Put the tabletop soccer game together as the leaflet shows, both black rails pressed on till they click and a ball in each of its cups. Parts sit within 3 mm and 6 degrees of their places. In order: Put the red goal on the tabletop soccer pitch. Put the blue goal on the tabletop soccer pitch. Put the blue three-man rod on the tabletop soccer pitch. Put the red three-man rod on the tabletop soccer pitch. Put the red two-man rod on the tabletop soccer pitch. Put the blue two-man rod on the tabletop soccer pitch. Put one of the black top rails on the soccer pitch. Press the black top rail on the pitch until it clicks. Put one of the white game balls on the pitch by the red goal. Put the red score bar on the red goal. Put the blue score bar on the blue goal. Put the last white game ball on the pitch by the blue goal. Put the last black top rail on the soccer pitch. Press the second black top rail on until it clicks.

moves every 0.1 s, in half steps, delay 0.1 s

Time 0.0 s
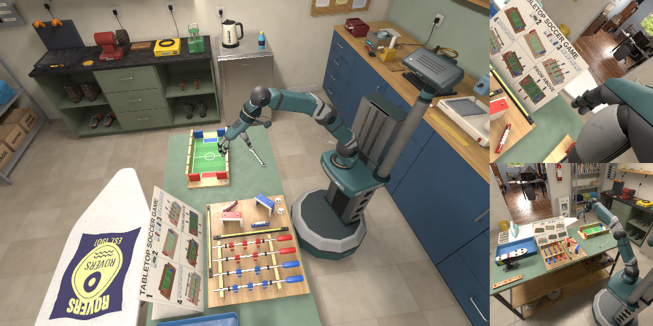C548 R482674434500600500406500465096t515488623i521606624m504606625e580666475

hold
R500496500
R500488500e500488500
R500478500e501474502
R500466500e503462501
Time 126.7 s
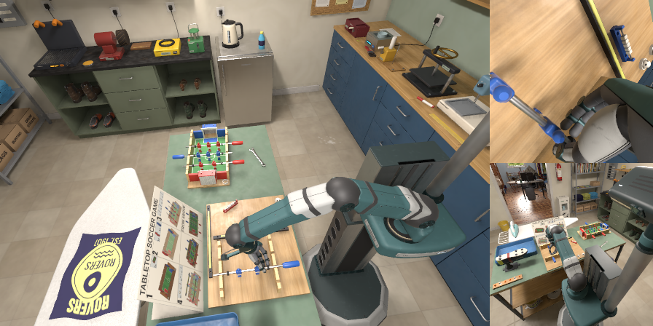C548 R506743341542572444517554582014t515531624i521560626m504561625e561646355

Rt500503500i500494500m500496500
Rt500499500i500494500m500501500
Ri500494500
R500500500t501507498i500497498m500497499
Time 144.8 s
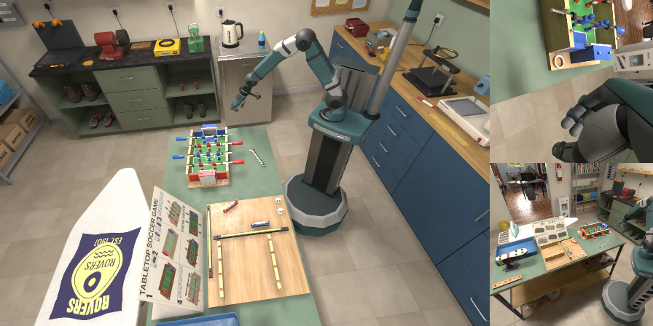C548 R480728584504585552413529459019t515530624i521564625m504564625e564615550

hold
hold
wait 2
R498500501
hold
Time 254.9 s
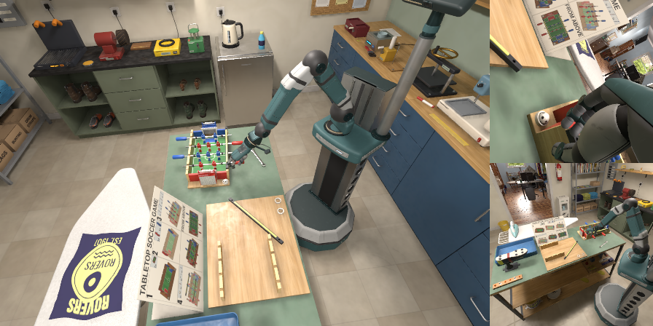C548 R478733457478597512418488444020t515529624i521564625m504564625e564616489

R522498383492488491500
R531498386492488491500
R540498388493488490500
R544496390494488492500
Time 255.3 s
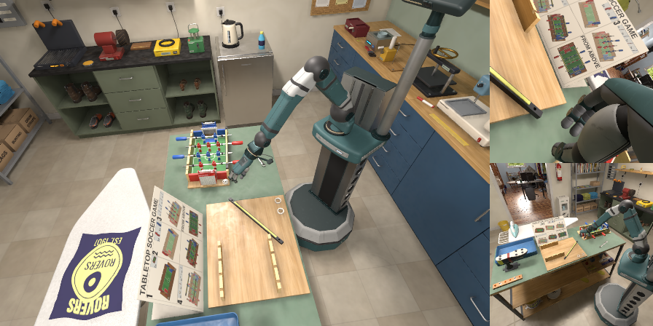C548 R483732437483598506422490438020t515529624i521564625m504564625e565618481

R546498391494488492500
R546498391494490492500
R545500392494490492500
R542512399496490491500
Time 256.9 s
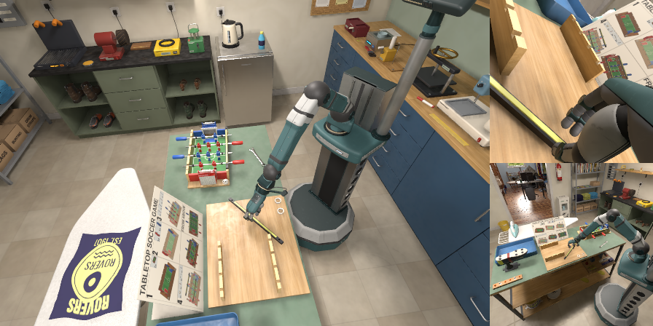C548 R498751400493600499430495429020t515529624i521564625m504564625e561632461

R500522500
R500512500500500500500
hold
hold
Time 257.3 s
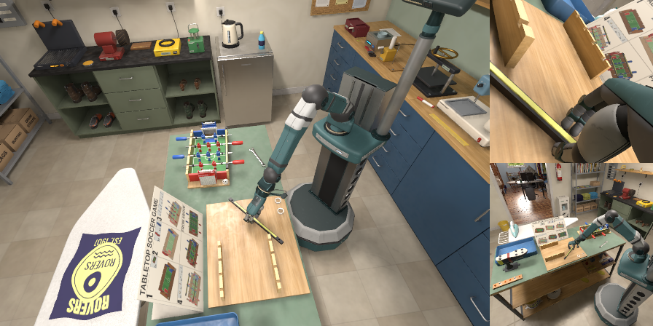C548 R498753400493600499430494429020t515529624i521564625m504564625e560634460

Rt500504500i500496500m500496500
hold
Ri500496500
Rt500504500i500496500m500496500
Rt500504500i500496500
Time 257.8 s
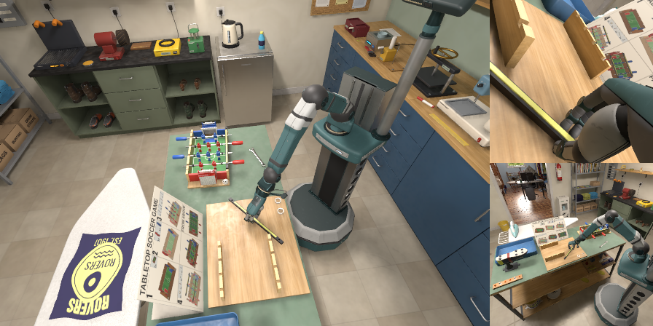C548 R498753400493600499430494429013t515532624i521560625m504560625e560634461

Rt500505500i500495500m500499500
Rt500504499i500499499
Rt501510497i500495498m500498499
Rt501515494i499492496m500496498
Rt501515495i499491497m500495498
R500494500t501515495i499490496m500494498
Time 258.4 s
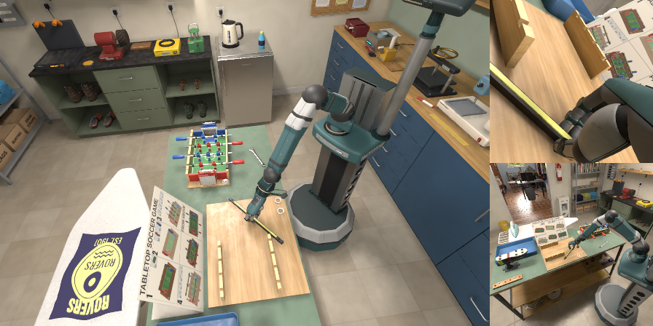C548 R498753400493600499430495429009t515534624i521558625m504559625e560634460

R500480500
R500468500
R500462500i500490497m501495498
R500468500
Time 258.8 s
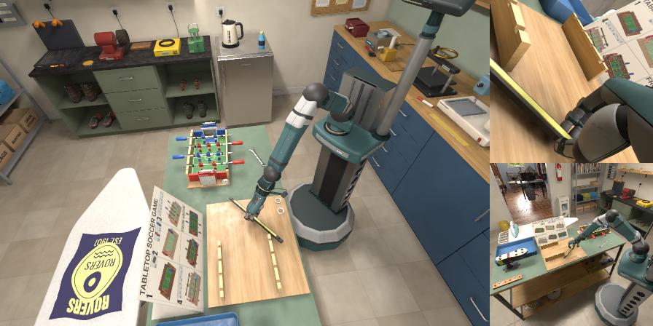C548 R498749400493600499430494429009t515534624i521558625m504558625e562631462

hold
hold
hold
R500470500
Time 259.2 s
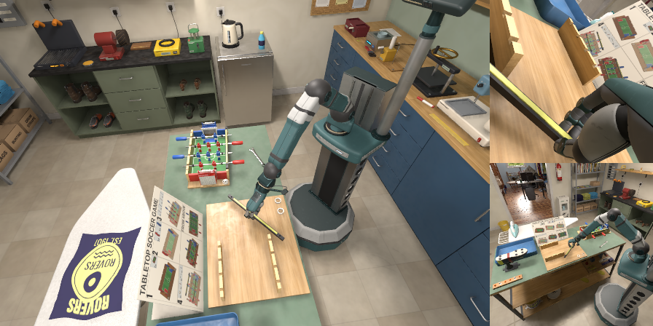C548 R498746400493600499430494429009t515534624i522558625m504558625e563630463

R500436500
R498410504
R493404512500502500500
R470420535500508500500
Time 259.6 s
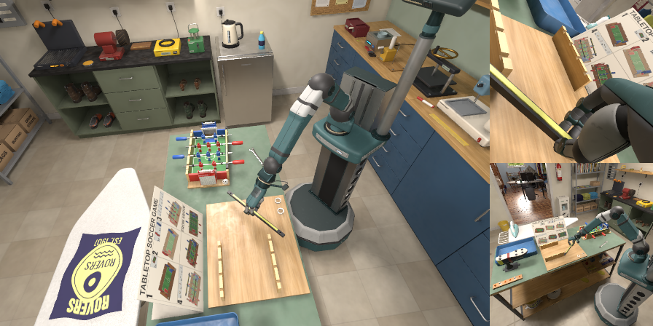C548 R498733400493600499430494429009t515534624i522557625m504558625e568622468

R448446562500516500500
R432474581502520499500
R424492588502520499500
R421498590502520499500
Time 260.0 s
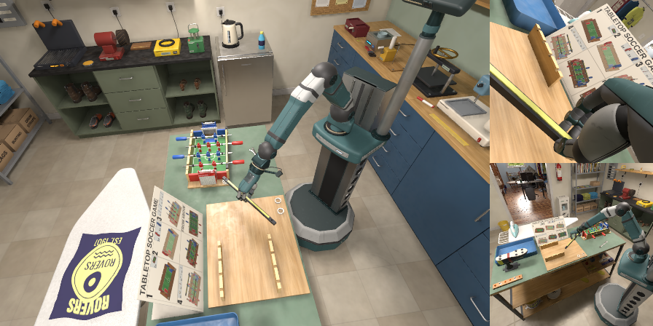C548 R487723412493600500422495437009t515534624i522557625m504558625e567619476

R422498592500522500500
R421498593500522500500
R423500594500520500500
R421498593501520502500
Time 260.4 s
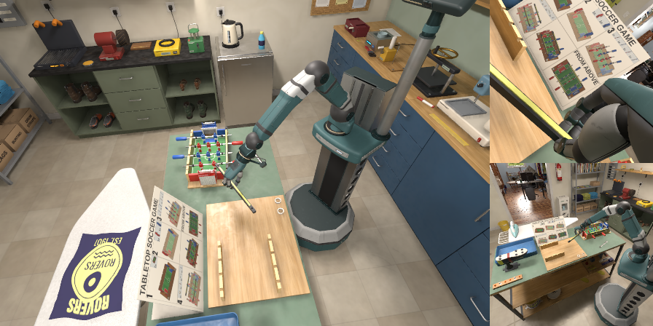C548 R472723430494600501414495450009t515534624i522557625m504558625e561621481

R423498594501520502500
R422498595500520500500
R423498594500518500500
R423500594501518502500
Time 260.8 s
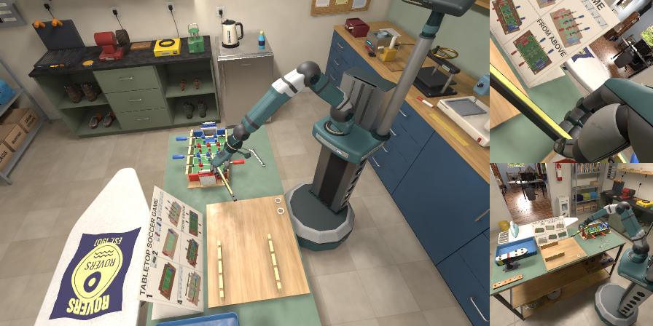C548 R454723451494600502407495464009t515534624i522557625m504558625e554625487

R423498594501518502500
R423498594500518500500
R422498592500516500500
R424498591501516502500
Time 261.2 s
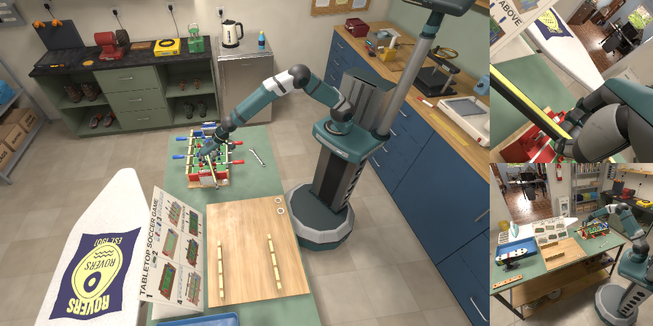C548 R441723467495600503403496474009t515534624i522557625m504558625e546631494

R425498592501516502500
R425498592500514500500
R425500592500514500500t503515495
R424500591501514502500
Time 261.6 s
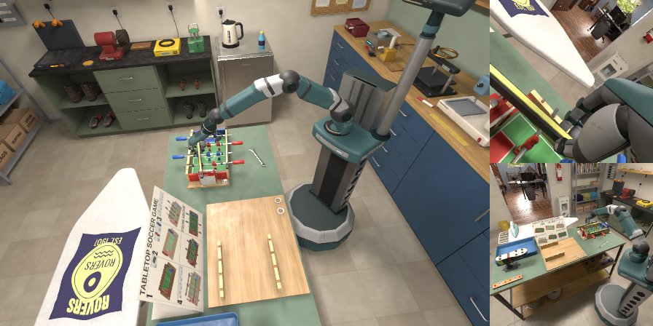C548 R425722485496600504401496485009t515534624i522557625m504558625e537643500

R426502590501514502500
R440520575501510502500
R455540555501508502500
R473546531
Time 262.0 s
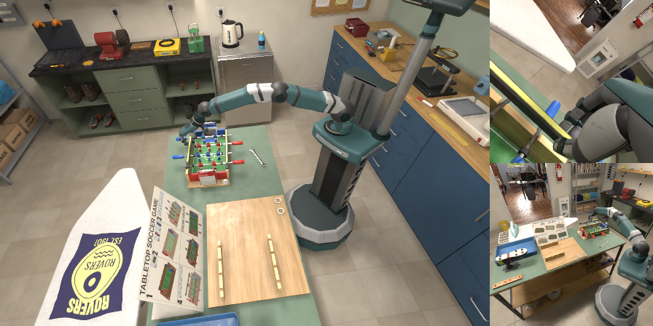C548 R412725502496600504400497493009t516534624i522558625m504558625e529661506

R489542515
R498524504
hold
R500500500
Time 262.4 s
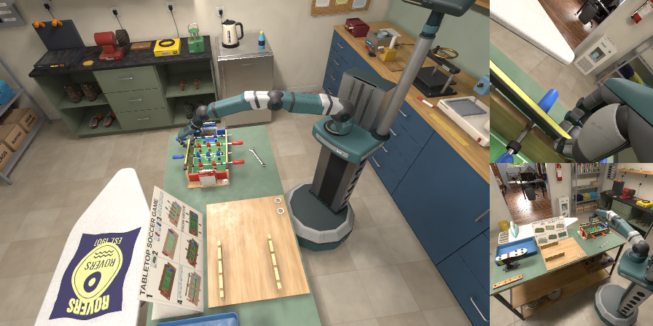C548 R409732504496600505400496494009t516534624i522558625m504558625e528666507

hold
hold
R500500500501500502500
R502500499502498503500
R502502499503496505500
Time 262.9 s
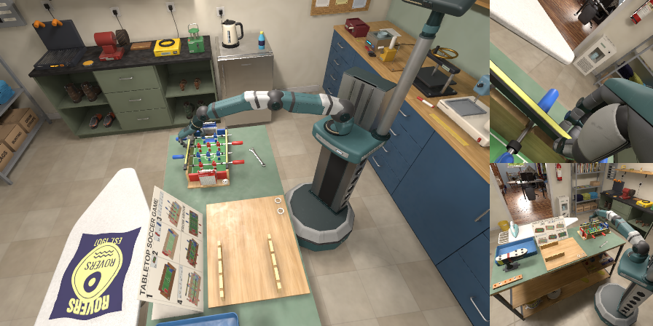C548 R409732504494600505400495494009t516534624i522558625m504558625e528665507

R500502500503496505500
R500502500t501515495
R500504500
R500506500
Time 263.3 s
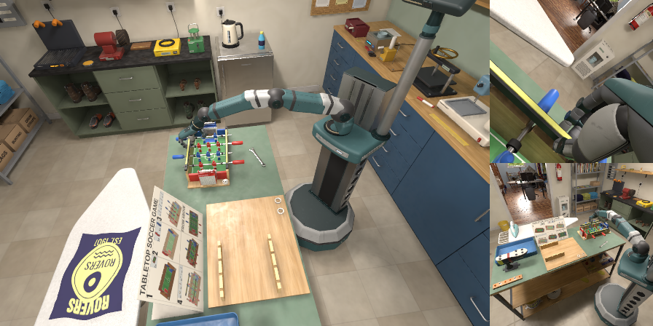C548 R409733505492599506401493492009t516534624i522558625m504558625e528664507

R500508500
R500508500
R500510500
R500510500
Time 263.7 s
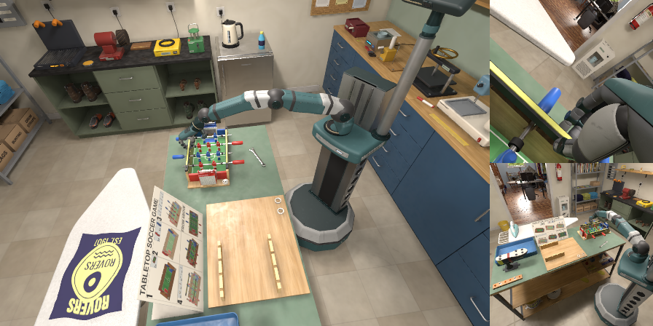C548 R409735505492599506401493492009t516534624i522558625m504558625e528665507

R500510500
R500510500
R500508500
R500506500
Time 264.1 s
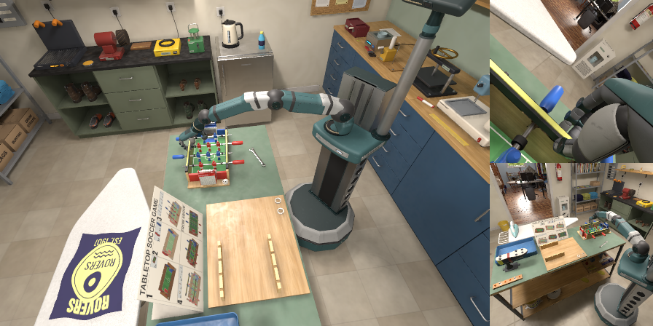C548 R409737505492599506401493492009t516534624i522557625m504558625e528666507

hold
hold
R500500500
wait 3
Rt501512497i499492497
Rt500505499i499496499m500498499
Rt500499500i500501500m500501500
Rt500498500i500503500m500503500
Rt500496500i501504500m500504500
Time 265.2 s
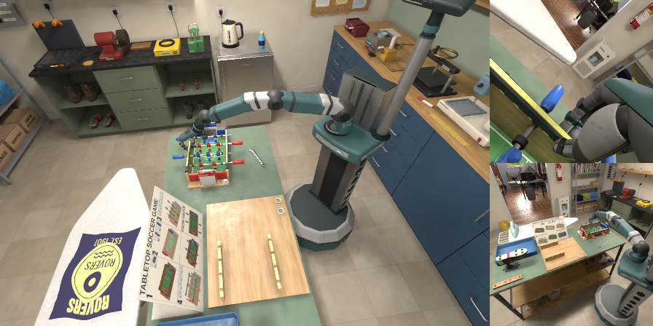C548 R409737504492599506401493492012t516532624i521559626m504559625e528666507

hold
Rt500499500i500504500m500503500
hold
hold
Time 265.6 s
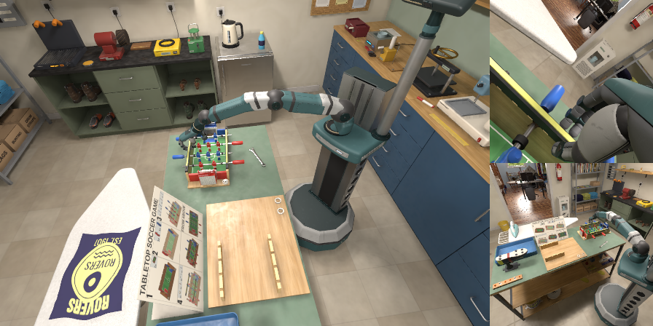C548 R409737505492599506401493492019t516529624i522563625m504563625e528666507

R500496500m500501500
R500490500t499500500
R500482500
R497476499
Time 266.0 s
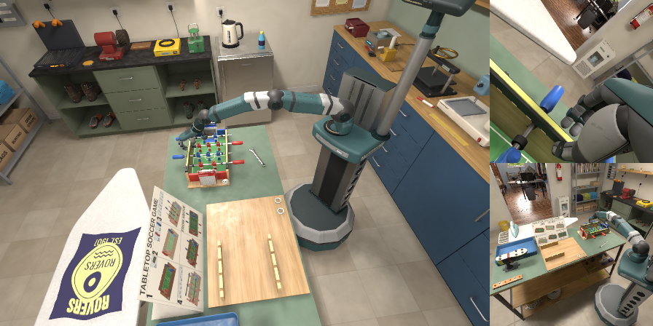C548 R409735505492599506401493492020t515530624i521564625m504564625e528665507

R487480499
R480490499
R480502499
R487506499
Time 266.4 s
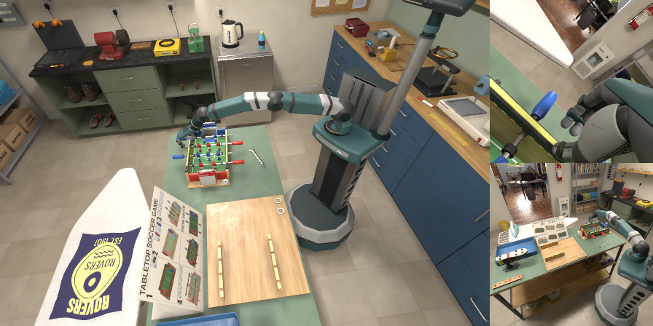C548 R407732504492600506401493492020t515530624i521564625m504564625e527672507

R494504499
R497502499
hold
hold
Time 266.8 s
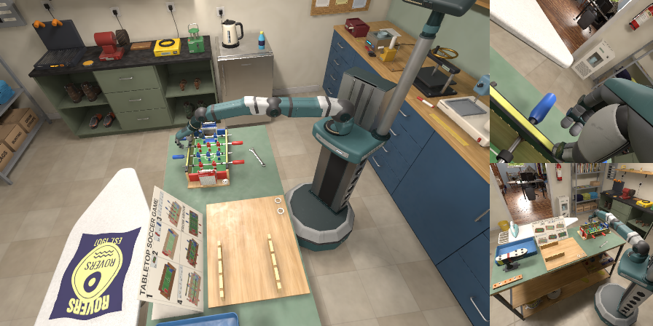C548 R405733504492600506401493492021t515528625i521564625m504564625e526676507

hold
R500508500t501502499
R500512500
R500518500
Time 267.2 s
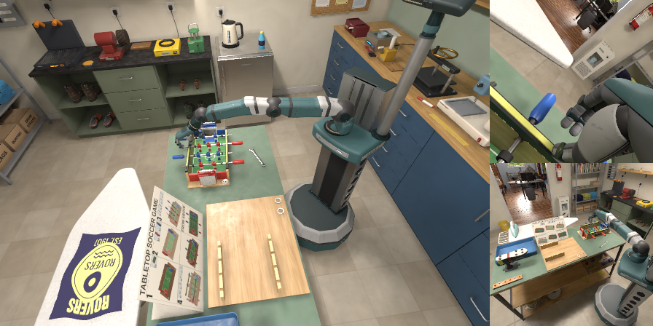C548 R406733504492599506401493492020t515529624i521564625m504564625e526676507

R497522499
R497526499t501502500
R497528499
R497530499
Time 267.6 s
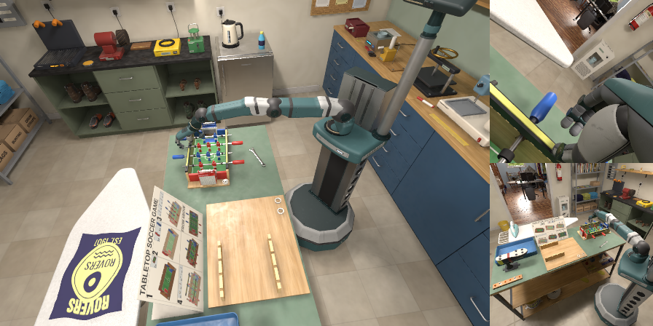C548 R406733504492599506401492492021t515529624i521564625m504564625e526677507

R496532498t501502501
R494534499
R494536499t502502501
hold
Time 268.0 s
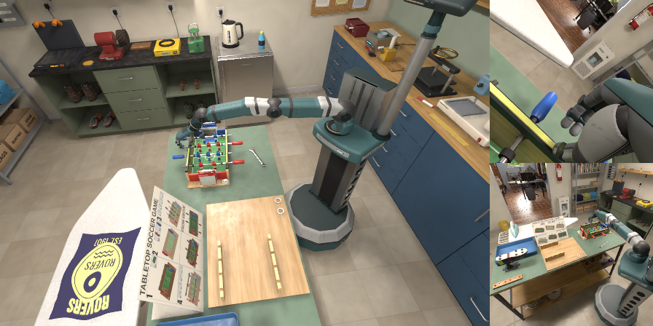C548 R406734504492599506401493492020t514529624i521564625m504564625e526678507

hold
R494518499
R494496499
R493464497
R499432498
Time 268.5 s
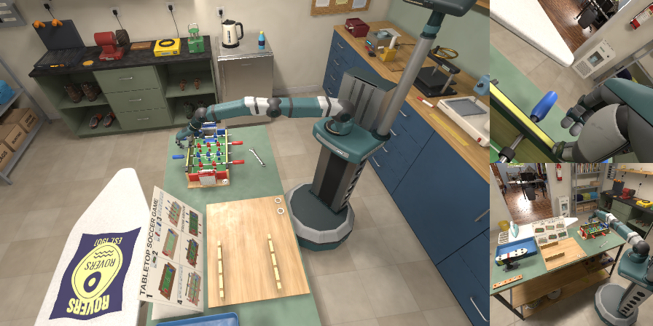C548 R406733505493600506401494492020t516529625i521564625m504564625e526676507

R516414499t500500499
R532418500t499499500
R553430500
R578446500t499499500
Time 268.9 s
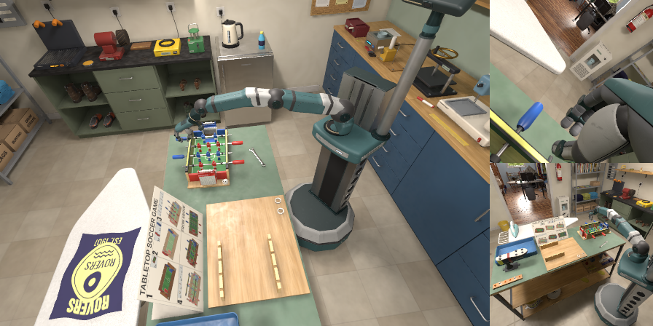C548 R409717504492599506401492492019t516530624i521564625m504564625e532654507

R592456500
R595462501
R585468500
R572472502
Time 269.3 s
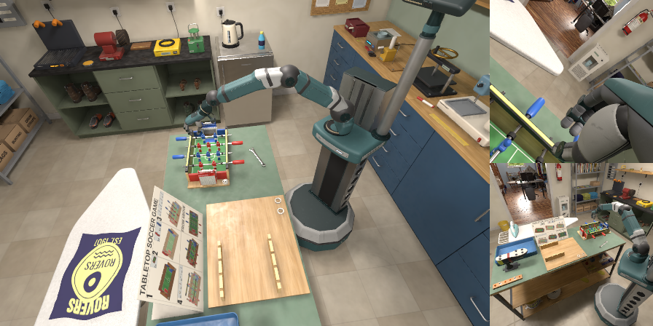C548 R429707504491599506401491492020t515529624i521564625m504564625e546629507

R547484502
R520494501
hold
hold
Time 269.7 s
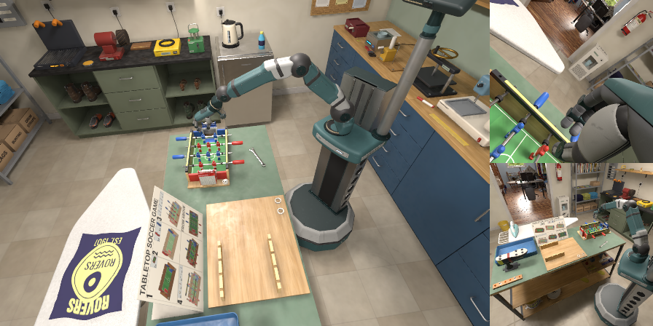C548 R435705505492599507401492492020t515529624i521564625m504564625e551624507

hold
hold
hold
hold
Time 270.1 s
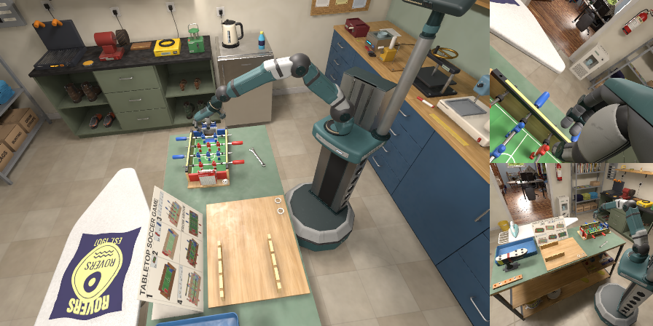C548 R435705505492599507401493492020t515529624i521564625m504564625e551624507

hold
hold
hold
hold
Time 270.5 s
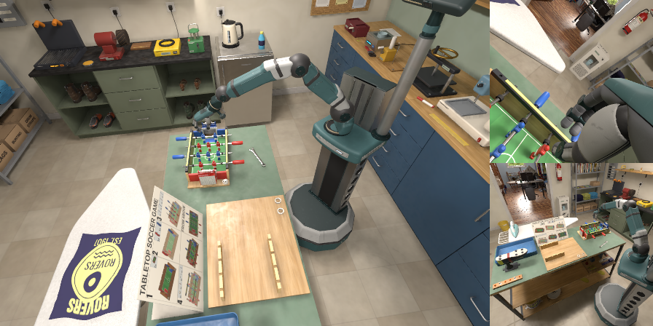C548 R435705505492599507401493492020t515529624i521564625m504564625e551624507

hold
hold
hold
hold
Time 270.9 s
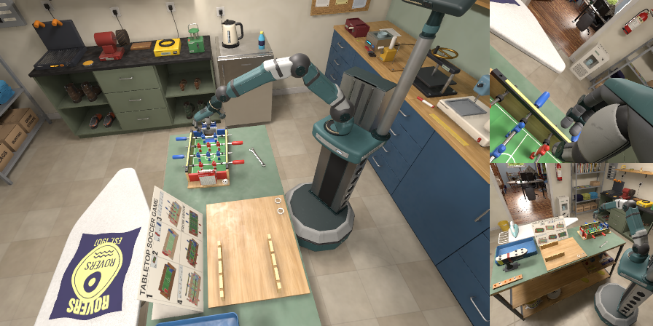C548 R435705505492599507401493492020t515529624i521564625m504564625e551624507

done
